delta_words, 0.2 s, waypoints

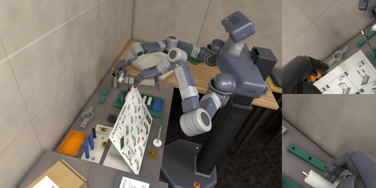R -60 771 1113, 9 100 -3, -98 9 18, 19, tips 15 29 124, 24 63 125, 7 63 125, -10 43 56, -22 42 51. L 96 602 805, 0 100 0, 97 0 -23, 96, tips 15 12 123, 21 -106 124, 4 -106 125, -13 -107 122, -28 -104 102. Base. Camera 1744, 7 63 77, 99 -10 0

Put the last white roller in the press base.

R right 13 down 34 near 27 cw 1 close 15t501516495i499493498m500492497r500500500l500500500 L right 0 tipaway 0
